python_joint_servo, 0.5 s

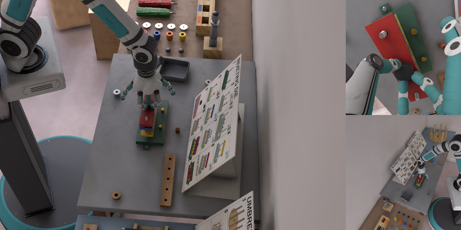R joints 31 18 124 0 38 70, 427 -218 127, 0 0 -100, -19 -98 0, 27, tips 0 -20 146, 89 -29 145, 13 18 146, -13 18 146, -89 -29 145. Torso joints 686. Base. Camera 191 -1216 1346, 19 59 -79, 95 -31 0
arm.servo_j([0.537, 0.320, 2.165, 0.003, 0.656, 1.227])
arm.gripper.move(0.027)
arm.move_thumb(0.000, -0.020, 0.146)
arm.move_index(0.089, -0.029, 0.145)
arm.move_middle(0.013, 0.018, 0.146)
arm.move_ring(-0.013, 0.018, 0.146)
arm.move_little(-0.089, -0.029, 0.145)
torso.move(0.686)
base.move(0.000, 0.000, 0.000)

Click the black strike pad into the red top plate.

arm.servo_j([0.535, 0.319, 2.165, 0.002, 0.657, 1.230])
arm.move_thumb(0.000, -0.021, 0.146)
arm.move_middle(0.014, 0.019, 0.146)
arm.move_little(-0.090, -0.029, 0.145)
